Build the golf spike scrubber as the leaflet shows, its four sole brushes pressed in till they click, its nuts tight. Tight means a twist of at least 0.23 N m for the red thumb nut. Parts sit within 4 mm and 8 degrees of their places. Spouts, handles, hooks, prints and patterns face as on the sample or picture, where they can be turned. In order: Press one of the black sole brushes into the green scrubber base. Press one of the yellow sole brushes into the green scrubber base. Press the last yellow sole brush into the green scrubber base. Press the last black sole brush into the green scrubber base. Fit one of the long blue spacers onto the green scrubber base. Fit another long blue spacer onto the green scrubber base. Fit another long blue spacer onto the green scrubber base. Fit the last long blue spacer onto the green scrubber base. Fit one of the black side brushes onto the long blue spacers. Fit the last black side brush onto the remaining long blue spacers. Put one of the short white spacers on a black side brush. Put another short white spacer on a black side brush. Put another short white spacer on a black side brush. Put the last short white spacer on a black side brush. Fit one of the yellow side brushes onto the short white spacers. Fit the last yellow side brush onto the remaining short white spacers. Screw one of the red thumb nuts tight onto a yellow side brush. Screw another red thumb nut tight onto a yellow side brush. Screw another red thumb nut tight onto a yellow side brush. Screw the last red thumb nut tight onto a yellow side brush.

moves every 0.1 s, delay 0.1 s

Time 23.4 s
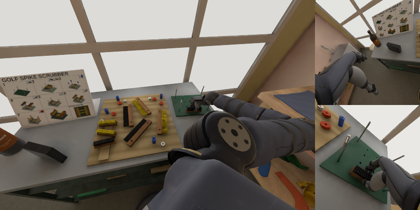C544 R564642388500600503489497599017t514529623i523561624m505561621r490543556l478541551e607573297 L382537224500600501579500439096t515512623i521394624m504394625r487393622l472396602e415513135 E448544

R502509499t503517496i500494499m501495501
R502502500t502515497i500495499
R501497499t502514497m500496501
R500497499t501513497
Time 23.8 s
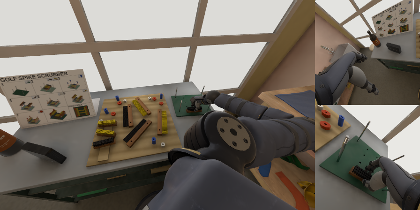C544 R564640386500600500489500599018t515529624i524562625m506562624r490543556l478541551e607572295 L382536224500600500579500439096t515512623i521394624m504394625r487393622l472396602e415513133 E448544

hold
Rt501512496i499495498m500495498
Rt501512497
Rt500509498i499496499m500496499
Rt500503499i500499500m500499500
R500500499t500499500i500501500m500501500
R500499500t500498500i500502500m500502500
R500496500t500497500i500503500m500503500
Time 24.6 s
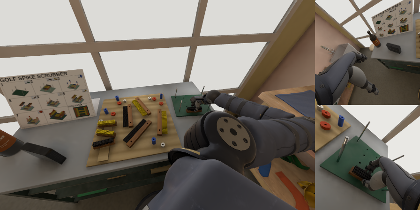C544 R564640386500600500489500599020t515528624i524564625m507563624r490543556l478541551e607571294 L382536224500600500579500439096t515512623i521394624m504394625r487393622l472396602e415513133 E448544

R500486499e501498497
R497475499t500498500r500499501l500499501e502493497
R488464497i500501500m500502501r500499502l501498503e502490499
R477457495r500499505l500498505e501490504
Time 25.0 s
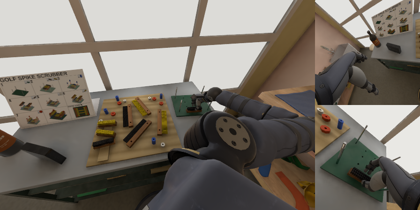C544 R564634385500600500489500599026t515526624i524567625m507566624r490543556l478541551e608569293 L382536224500600500579500439096t515512623i521394624m504394625r487393622l472396602e415513133 E448544

R468458493i500501500r500499504e499493510
R461462491r500499506l500500502e496494518
R455468490r500499505l501500502e495496523
R452477490r500499504e492497530
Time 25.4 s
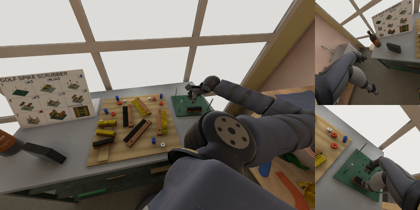C544 R551616383500600500489500599027t515525624i524568625m507568625r490541562l478539556e608566297 L382536224500600500579500439096t515512623i521394624m504394625r487393622l472396602e415513133 E448544

R449488489l500500502e488496537
R446498488500499500500l500500502e484494542
R445505488e478492547
R445508488e472492550
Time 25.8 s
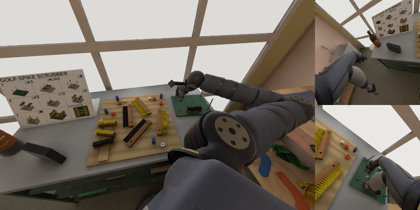C544 R529610377500600500489500599028t515525624i524568625m507568625r490540565l479539558e602564313 L382536224500600500579500439096t515512623i521394624m504394625r487393622l472396602e415513133 E448544

R445509488
R445508488
R446508488
R446508487
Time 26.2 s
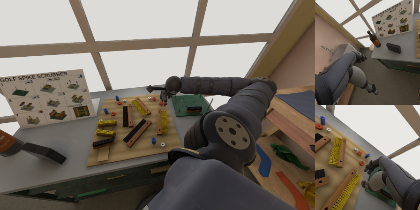C544 R505613372500600501488499599028t515525624i524568625m507568625r490540566l479539559e588559335 L382536224500600500579500439096t515512623i521394624m504394625r487393622l472396602e415513133 E448544

R445508487
R445508488499499500500
R445508488e435488529
R445508488e435489523
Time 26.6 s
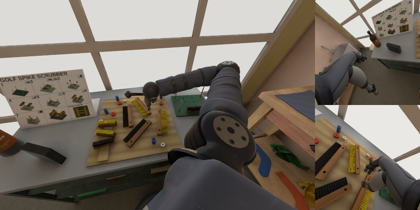C544 R481617367500600500488500599028t515525624i524568625m507568625r490540566l479539559e563553353 L382536224500600500579500439096t515512623i521394624m504394625r487393622l472396602e415513133 E448544

R446508488e435494516
R446508487e436497510
R446508487
R445507488
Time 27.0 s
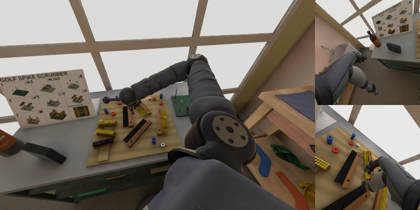C544 R457621361501600500488500599028t515525624i524568625m507568625r490540566l479539559e534550361 L382536224500600500579500439096t515512623i521394624m504394625r487393622l472396602e415513133 E448544

R446508487
R446508487e445504491
R447508488e446505487
R450508489501499501500e453505485
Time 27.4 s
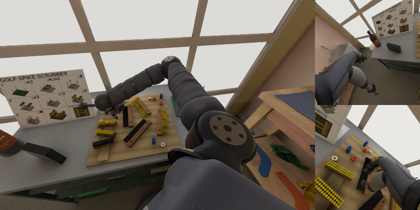C544 R433624356500600499488501599028t515525624i524568625m507568625r490540566l479539559e508552359 L382536224500600500579500439096t515512623i521394624m504394625r487393622l472396602e415513133 E448544

R465512492e467508488
R482515496
R494510499
R499503500
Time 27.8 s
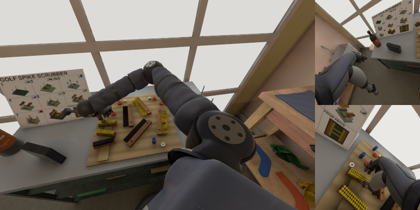C544 R418629352500600500487500599028t515525624i524568625m507568625r490540566l479539559e493555354 L382536224500600500579500439096t515512623i521394624m504394625r487393622l472396602e415513134 E448544

hold
hold
R500507500
R500515501
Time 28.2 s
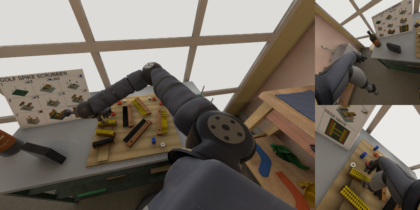C544 R417630352500600500487500599028t515525624i524568625m507568625r490540566l479539559e492556353 L382536224500600500579500439096t515512623i521394624m504394625r487393622l472396602e415513133 E448544

R500518501
R500515501
R501509500
R500502500500500500500
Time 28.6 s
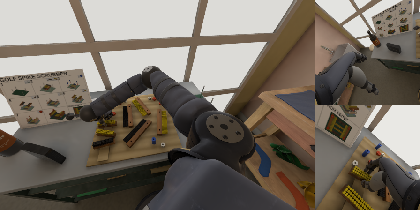C544 R417637352500600500487500599028t515525624i524568625m507568625r490540566l479539559e492560353 L382536224500600500579500439096t515512623i521394624m504394625r487393622l472396602e415513133 E448544

hold
hold
Rt500505500i500496500m500496500
Ri500495500m500495500
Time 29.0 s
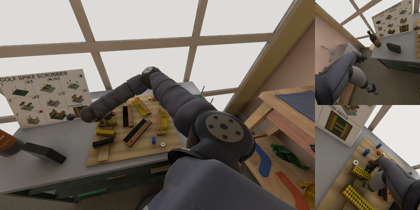C544 R417637352500600500487500599027t515525624i524568625m507568625r490540566l479539559e491560353 L382536224500600500579500439096t515512623i521394624m504394625r487393622l472396602e415513133 E448544

Rt500505500i500495500m500495500
Rt500500499i500495500m500495500
Rt500504499i499498499m500498499
Rt501512497i499496499m499496498r500501498l500500499
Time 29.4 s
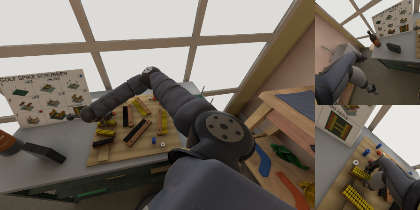C544 R417637352500600500487500599020t515527625i524562626m507562626r490540566l479539559e491560353 L382536224500600500579500439096t515512623i521394624m504394625r487393622l472396602e415513133 E448544

Rt502519495i499495498m499494497r500500497l501500497
Ri499493498
R501498500t502517494i499491497m500491496r500500497l501501497
R501488500r500500497
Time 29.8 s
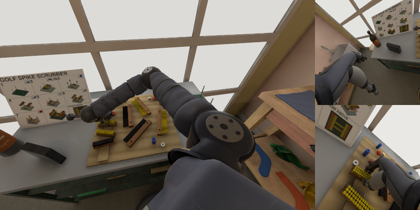C544 R417637352500600500487500599018t515530624i524563625m506563625r491540563l479539556e491560353 L382536224500600500579500439096t515512623i521394624m504394625r487393622l472396602e415513133 E448544

R504476502t501517495l500500498
R519470506m499492497r500500497l500500498e520480510
R535471510
R546477514r499501497l500501498
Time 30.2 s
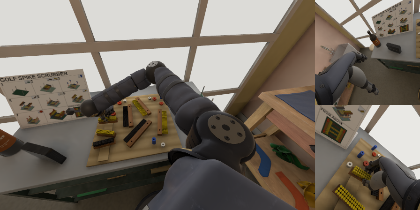C544 R423628354500600500487500599017t515530624i524563625m506563625r491540559l479540554e497555355 L382536224500600500579500439096t515512623i521394624m504394625r487393622l472396602e415513133 E448544

R551484516
R552487516e554491509
R551488515500501499500r500501499l500501499e556492506
R551488515e555496501
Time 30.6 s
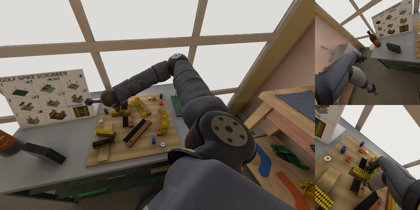C544 R444620361499600500487500599017t515530624i524563625m506563625r490541557l479541552e518550360 L382536224500600500579500439096t515512623i521394624m504394625r487393622l472396602e415513133 E448544

R551487516e560498497
R552488516499501500500r500502499e562501492
R552487516
R551487516
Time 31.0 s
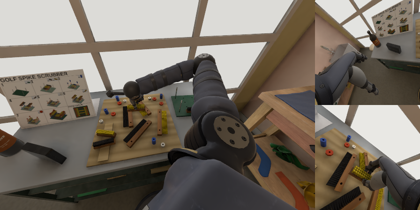C544 R467616368499600500488500599017t515530624i524563625m506563625r490542556l478542551e545550359 L382537224500600500579500439096t515512623i521394624m504394625r487393622l472396602e415513133 E448544

R551487516
R551487516
R551487515501501499500
R552488515e547518464
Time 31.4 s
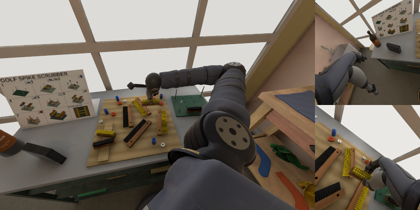C544 R489610375500600500489500599017t515530624i524563625m506563625r490543556l478542551e571554349 L382537224500600500579500439096t515512623i521394624m504394625r487393622l472396602e415513133 E448544

R552487516500501500500e542520462
R551488516e537520461
R551489516
R552492516
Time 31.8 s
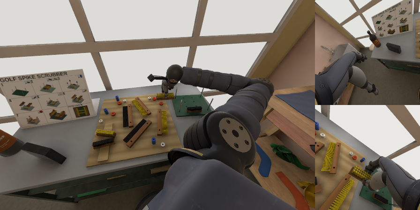C544 R512604382500600500490500599017t515530624i524563625m506563625r490543556l478542551e590561333 L382536224500600500579500439096t515512623i521394624m504394625r487393622l472396602e415513133 E448544

R553495516
R553499516500501500500e518512466
R552505516e513513470
R548516516e511510473
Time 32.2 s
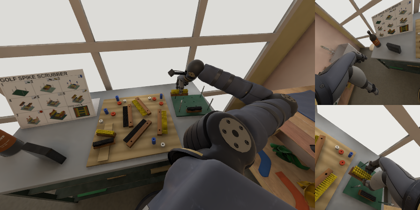C544 R535603389499600500490500600017t515530624i524563625m506563625r490543556l478542551e600567317 L382536224500600500579500439096t515512623i521394624m504394625r487393622l472396602e415513133 E448544

R544526514e509506476
R539535512501501499500e506506481
R534541510e504507485
R531544509e502508489
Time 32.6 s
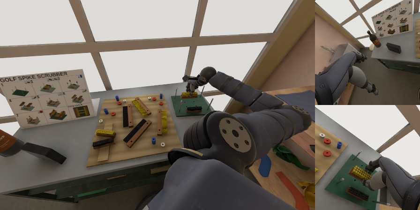C544 R553615395500600500491500600017t515530624i524563625m506563625r490543556l478542551e604571307 L382536224500600500579500439096t515512623i521394624m504394625r487393622l472396602e415513133 E448544

R528543509e500508493
R518537506e499506498
R507528502e499506499
R501515500
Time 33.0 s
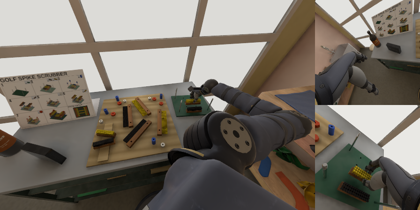C544 R563633398500600500491500600017t515530624i524563625m506563625r490543556l478542551e604574303 L382536224500600500579500439096t515512623i521394624m504394625r487393622l472396602e415513133 E448544

hold
hold
hold
R499502501
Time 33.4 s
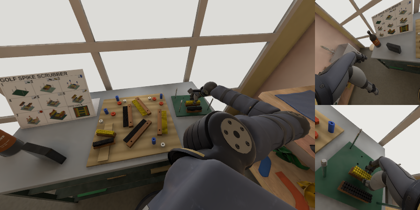C544 R563635398500600500491500600017t515530624i524563625m506563625r490543556l478542551e604575304 L382536224500600500579500439096t515512623i521394624m504394625r487393622l472396602e415513133 E448544

R499504502
R499506502
R499506500
R499506500
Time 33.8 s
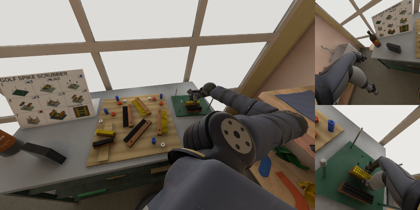C544 R563637398500600500491500600017t515530624i524563625m506563625r490543556l478542551e604575304 L382536224500600500579500439096t515512623i521394624m504394625r487393622l472396602e415513133 E448544

R500506500
R500504500
hold
hold
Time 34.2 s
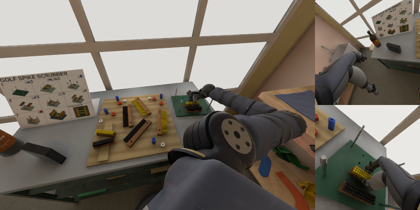C544 R563639399500600500491500600017t515530624i524563625m506563625r490543556l478542551e603576305 L382536224500600500579500439096t515512623i521394624m504394625r487393622l472396602e415513133 E448544

R500504500t502520494i498490497m500490496
R500508500t502521493
R500511500i498490497
R500514500499500500500t503521493
R501517500
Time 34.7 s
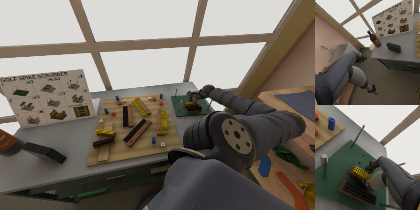C544 R563640399500600501491499600017t514530624i523562625m506562625r490543556l478542551e603576306 L382536224500600500579500439096t515512623i521394624m504394625r487393622l472396602e415513134 E448544

R501520500e498507500
R501524500e497509501
R501526500
R502525499
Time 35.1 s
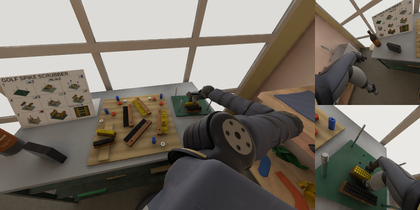C544 R563641401500600502491498600017t513529624i523561625m506561623r490543556l478542551e603577307 L382537224500600501579500439096t515512623i521394624m504394625r487393622l472396602e415513135 E448544

hold
hold
R502517499t503520494i500493498m500493499
R502509499t503518495i500494498m500494500
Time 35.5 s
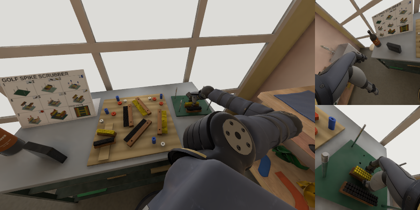C544 R563641401500600503491497600017t513529624i523561624m506561623r490543556l478542551e603577308 L382537224500600501579500439096t515512623i521394624m504394625r487393622l472396602e415513135 E448544

R501502499t503517496i500495499m500495500
R501497499t503516496
R500496499t502515496
Rt501514496
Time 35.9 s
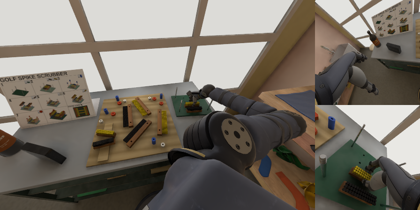C544 R563640398500600500491500600018t515529624i524562625m507562624r490543556l478542551e603575305 L382536224500600500579500439096t515512623i521394624m504394625r487393622l472396602e415513133 E448544

R500498499
Rt501513497
Rt501510498i499496499m499496499
Rt500503499i500499499m500498499
R500499499t500499500i500501500m500501500
R500498500t500498500i500502500m500502500
R500496500t500497500i500503500m500503500
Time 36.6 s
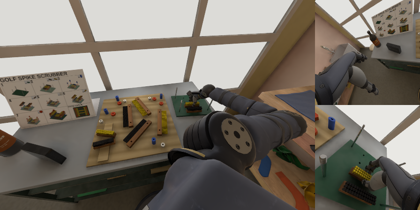C544 R563640398500600500491500600021t515528625i524564625m507563625r490543556l478542551e603575305 L382536224500600500579500439096t515512623i521394624m504394625r487393622l472396602e415513133 E448544

R499487499t500497500i500503500m500503500e501499498
R497476498i500503500r500499502l500499501e502497497
R489466495t501500500m500502500r500498504e502495498
R479460490500501500500r500499503l501498505
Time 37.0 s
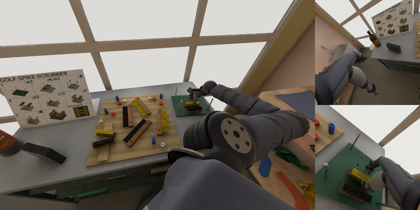C544 R562632398500600500491500600027t514525625i524567625m507567625r490542557l478541552e604574304 L382536224500600500579500439096t515512623i521394624m504394625r487393622l472396602e415513133 E448544

R470460486r500499506l501499504
R464464484499501500500
R461468483499502500500r500500503l500500502e496497514
R459473482r500500502e493499518
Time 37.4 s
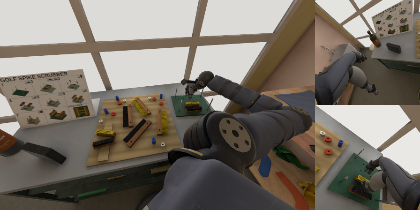C544 R548616392500600500493500600027t515525625i524568625m507568625r490541563l479540556e604571306 L382536224500600500579500439096t515512623i521394624m504394625r487393622l472396602e415513133 E448544

R455485481500502500500r500500502l500500502
R452496479500502500500
R451504478499502500500r500499501l500500502
R451507479499502500500r500499501e482490536
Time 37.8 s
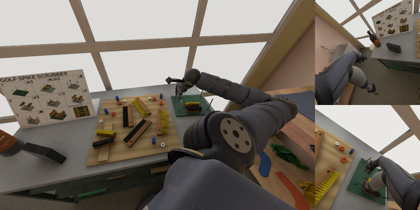C544 R528610383500600500496500600027t515525625i524568625m507568625r490541565l478540558e600569315 L382536224500600500579500439096t515512623i521394624m504394625r487393622l472396602e415513133 E448544

R451508479500502500500e476488540
R452507479500502500500e469484543
R452507478
R451507478499502501500
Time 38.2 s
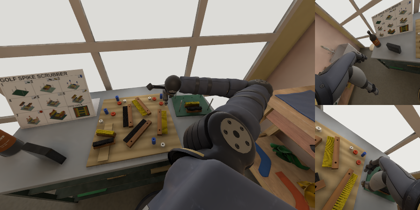C544 R507613373501600500499500600027t515525625i524568625m507568625r490540566l478539559e590563333 L382536224500600500579500439096t515512623i521394624m504394625r487393622l472396602e415513133 E448544

R451508478
R451508478500502500500
R451507478500503500500
R451507478e430480527
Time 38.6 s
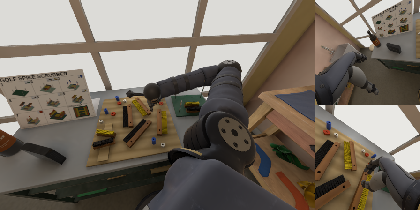C544 R486617364500600500502500600027t515525625i524568625m507568625r490540566l478539559e567553351 L382536224500600500579500439096t515512623i521394624m504394625r487393622l472396602e415513133 E448544

R451507478500502500500
R451507479500502500500
R451508478499502501500
R451507478500502501500e437498501
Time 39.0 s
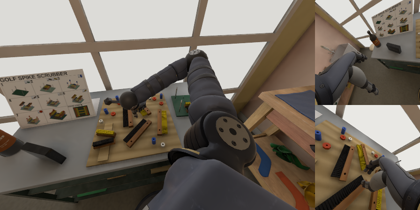C544 R465620354501600500506500600027t515525625i524568625m507568625r490540566l478539559e536546360 L382536224500600500579500439096t515512623i521394624m504394625r487393622l472396602e415513133 E448544

R452507478500502500500e436499495
R452507478e441503491
R451507478500501500500e446506488
R451508478500502501500e447506483
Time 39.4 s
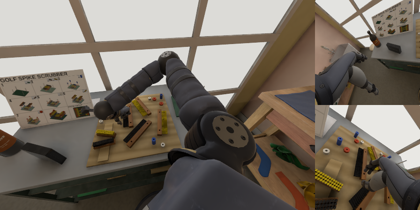C544 R444624345501600500508500600027t515525625i524568625m507568625r490540566l478539559e509547359 L382536224500600500579500439096t515512623i521394624m504394625r487393622l472396602e415513133 E448544

R452507479500502501500
R456508480500502500500
R469511486
R484515493
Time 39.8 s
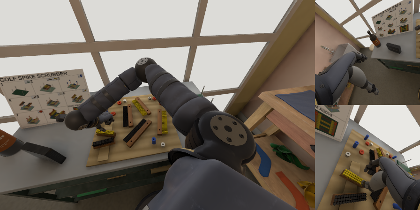C544 R424627336501600500512500599027t515525625i524568625m507568625r490540566l478539559e487550350 L382536224500600500579500439096t515512623i521394624m504394625r487393622l472396602e415513133 E448544

R495511498500500501500
hold
hold
hold
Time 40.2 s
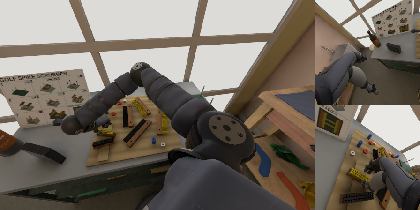C544 R421630334500600500512500599027t515525625i524568625m507568625r490540566l478539559e482553347 L382536224500600500579500439096t515512623i521394624m504394625r487393622l472396602e415513133 E448544

R499507500
R499514500
R500516500
R500514501
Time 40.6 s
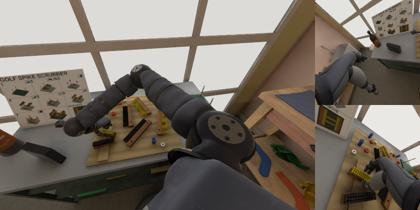C544 R421634335500600500512500599027t515525625i524568625m507568625r490540566l478539559e482555347 L382536224500600500579500439096t515512623i521394624m504394625r487393622l472396602e415513133 E448544

R501509500
hold
hold
hold
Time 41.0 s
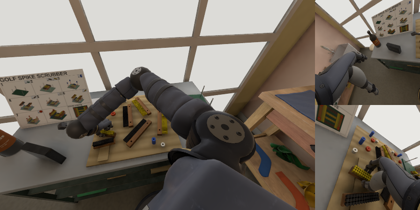C544 R421637335500600500512500599027t515525625i524568625m507568625r490540566l478539559e481558347 L382536224500600500579500439096t515512623i521394624m504394625r487393622l472396602e415513133 E448544

Rt500505500i500496500m500497501
Rt500506500i500495500m500496501
Rt500506500i500495500m500495500
Rt500501500m500494500
R500500500t500505499m500497499
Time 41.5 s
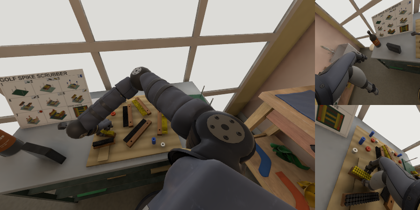C544 R421637335500600500512500599020t515529625i524564626m507564626r490540566l478539559e481558347 L382536224500600500579500439096t515512623i521394624m504394625r487393622l472396602e415513133 E448544

Rt501512496i499495498m499496497r500501498l501500498
Rt501519494i498493497m499494496r500500497
Rt502519494i498492498m499492497r500500497l501500497
R500498500i498491498r500500497e500495500
